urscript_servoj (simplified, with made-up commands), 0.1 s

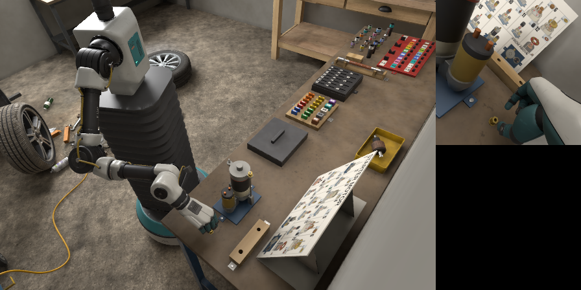R joints -6 47 97 30 -48 25, 453 -498 55, 11 -3 -99, 97 -23 12, 12, tips 15 27 125, 15 66 125, 7 43 74, -10 40 66, -21 39 59. Torso joints 441. Base. Camera 684 -927 970, -23 64 -73, 97 24 -10
servoj([-0.0986, 0.8262, 1.6865, 0.5206, -0.8332, 0.4323])
rq_move(223)
set_thumb([0.015, 0.027, 0.125])
set_index([0.015, 0.066, 0.125])
set_middle([0.007, 0.043, 0.074])
set_ring([-0.010, 0.040, 0.066])
set_little([-0.021, 0.039, 0.059])
set_torso([0.441])
set_base([0.000, 0.000, 0.0000])

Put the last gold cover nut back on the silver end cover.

servoj([-0.0908, 0.8179, 1.6725, 0.5305, -0.8265, 0.4074])
rq_move(226)
set_thumb([0.016, 0.029, 0.124])
set_index([0.015, 0.067, 0.125])
set_middle([0.007, 0.043, 0.073])
